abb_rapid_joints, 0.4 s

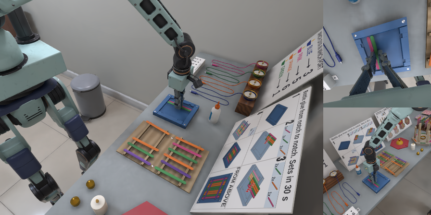R joints -37 61 9 79 -6 38 39, 455 424 33, -1 10 -100, 12 -99 -10, 10. Torso joints 430. Base. Camera 762 -125 606, -42 58 -69, 79 61 3
MoveAbsJ [-36.8,60.6,9.4,78.9,-5.8,37.9,38.7], vmax, fine, tool0;
g_MoveTo 9.6;
Set_torso [429.9];
Set_base [0.0,0.0,0.0];

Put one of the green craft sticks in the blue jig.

MoveAbsJ [-36.8,60.6,9.4,79.0,-5.8,37.7,38.7], vmax, fine, tool0;
g_MoveTo 13.7;
Set_base [0.0,-0.1,0.0];
